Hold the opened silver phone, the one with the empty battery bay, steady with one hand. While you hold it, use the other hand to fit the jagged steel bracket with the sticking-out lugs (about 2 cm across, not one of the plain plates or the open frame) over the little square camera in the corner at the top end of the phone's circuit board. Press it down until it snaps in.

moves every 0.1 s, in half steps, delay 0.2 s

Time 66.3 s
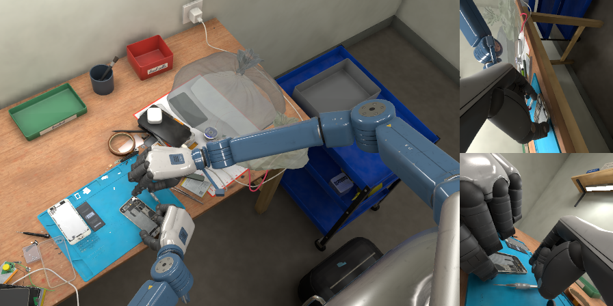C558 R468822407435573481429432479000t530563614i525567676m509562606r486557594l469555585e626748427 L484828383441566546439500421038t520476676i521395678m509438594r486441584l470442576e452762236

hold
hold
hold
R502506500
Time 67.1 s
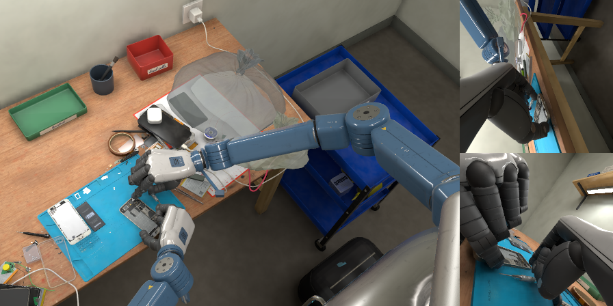C558 R468825407434572479432431477000t530563614i525567676m509562606r486557594l469555585e623750426 L484828383441566546439500421038t520476676i521395678m509438594r486441584l470442576e452762236

R502508498
hold
hold
Ri500501500
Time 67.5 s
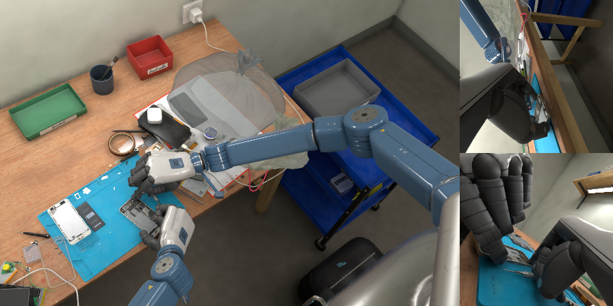C558 R468827407434572479432431477000t530563614i525567677m509562606r486557594l469555585e623751425 L484828383441566546439500421038t520476676i521395678m509438594r486441584l470442576e452762236

R502502500500498500500
R502502500500494500500i500502501
R500502500500490500500i499503501
R500502502500488500500
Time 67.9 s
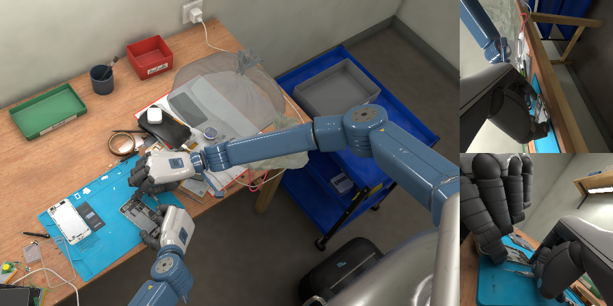C558 R468827406434572478432431477000t530563614i525567676m509562606r486557594l469555585e622751425 L484828383441566546439500421038t520476676i521395678m509438594r486441584l470442576e452762236

R498502502500486500500
R498502500500484500500t500499501
R498502502500482500500
R500502502500482500500t500498501i500501500
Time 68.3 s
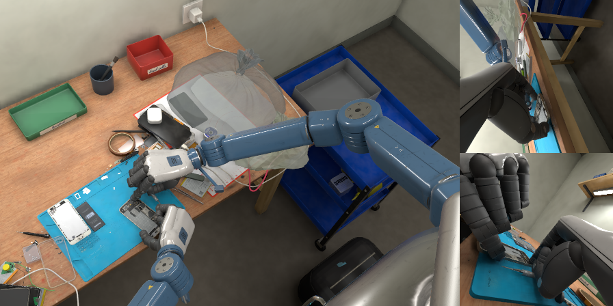C558 R468827406437572472434431471000t530564613i524569677m509562606r486557594l469555585e617747426 L484828383441566546439500421038t520476676i521395678m509438594r486441584l470442576e452762236

R500502500500486500500
R502502500i500501500
R504500499
R504496499i499504501
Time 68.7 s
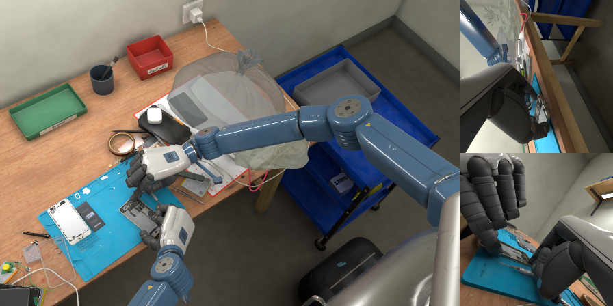C558 R467827406440572466438431464000t530563614i525567676m509562606r486557594l469555585e610743425 L484828383441566546439500421038t520476676i521395678m509438594r486441584l470442576e452762236

R502492500
R502486500
R502478500499506496500t500501500
R502472498502518488500i499503501
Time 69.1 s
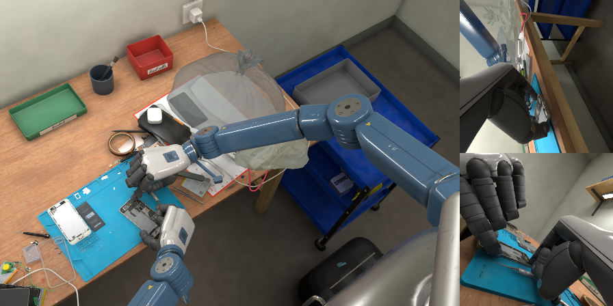C558 R467826406440572466437431464000t530562614i525567676m509562606r486557594l469555585e609743425 L484828383441566546439500421038t520476676i521395678m509438594r486441584l470442576e452762236

R501470496504526481500
R504472497503530479500i500502501
R504474499503530479500
R504476501504530481500
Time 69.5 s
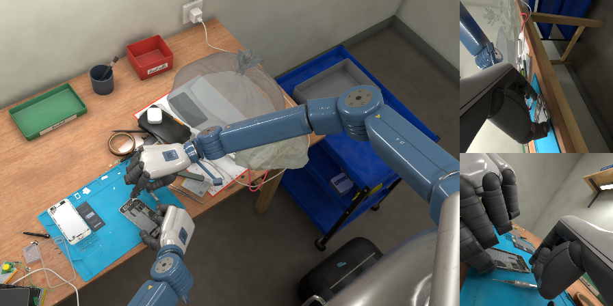C558 R467822406444579474427438472000t530562614i524568677m509562606r486557594l469555585e615738429 L484828383441566546439500421038t520476676i521395678m509438594r486441584l470442576e452762236

R504480501506530481500
R506482503505530479500i500499500
R505482505503530479500
R505484507503530479500
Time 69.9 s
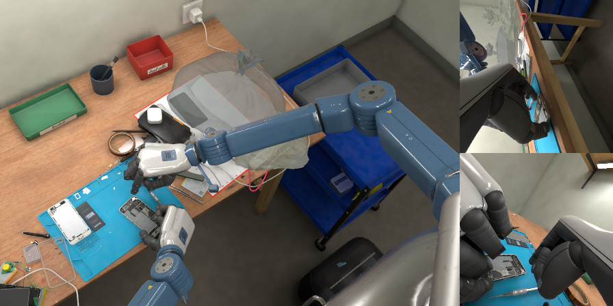C558 R468818408452587488414451489000t530563614i525569677m509562606r486557594l469555585e622736432 L484828383441566546439500421038t520476676i521395678m509438594r486441584l470442576e452762236

R507486507505530479500
R507488509505530479500
R507490509504528481500
R507492509504524483500
